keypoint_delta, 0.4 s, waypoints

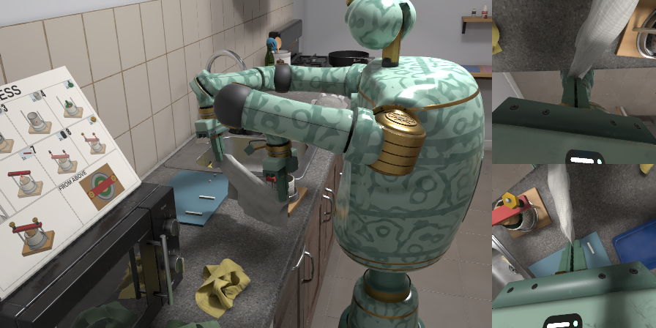R -94 520 1287, 15 98 -10, -56 0 -83, 2. L 81 591 1162, 8 100 -6, 55 1 83, 2. Base. Camera 726, -1 39 92, 100 4 0

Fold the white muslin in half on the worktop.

R488532474496502511492502503 L498523493496501498501501505 B500500500
